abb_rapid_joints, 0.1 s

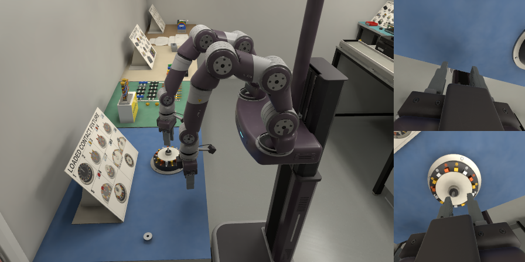R joints -15 32 32 88 1 28 33, 447 -83 119, 0 0 -100, -32 -95 0, 33. L joints -2 17 44 105 2 14 5, 361 177 114, 0 -1 -100, 9 -100 1, 49. Torso joints 831. Base. Camera 374 963 877, -4 -83 -56, -100 5 0
T_ROB_R: MoveAbsJ [-15.1,32.1,32.1,87.8,0.6,27.8,33.5], vmax, fine, tool0;
T_ROB_R: g_MoveTo 32.8;
T_ROB_L: MoveAbsJ [-2.1,16.6,44.4,105.2,2.0,13.6,5.2], vmax, fine, tool0;
T_ROB_L: g_MoveTo 48.5;
Set_torso [831.0];
Set_base [0.0,0.0,0.0];

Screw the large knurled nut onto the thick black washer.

T_ROB_R: MoveAbsJ [-8.7,25.7,33.6,94.1,0.5,27.0,27.2], vmax, fine, tool0;
T_ROB_L: MoveAbsJ [5.4,23.9,41.2,96.5,-0.4,17.9,7.0], vmax, fine, tool0;
